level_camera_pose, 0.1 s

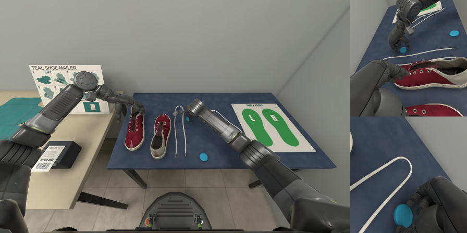R 96 588 501, 14 99 3, -18 0 98, 22, tips 15 21 124, 15 73 126, 7 43 75, -10 40 66, -21 39 60. L -212 429 368, 11 97 -23, -91 0 -42, 96, tips 15 12 123, 21 -106 124, 4 -106 125, -13 -107 122, -28 -104 102. Base. Head 0 46. Camera 604, 0 75 66, 100 0 0
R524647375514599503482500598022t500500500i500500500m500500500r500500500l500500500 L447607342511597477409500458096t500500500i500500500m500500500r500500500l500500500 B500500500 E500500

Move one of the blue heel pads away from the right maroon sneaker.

R524647375514599502482500598007t500503500i501495498m500500499r500500499l500501499 L447607342511597477410500457096
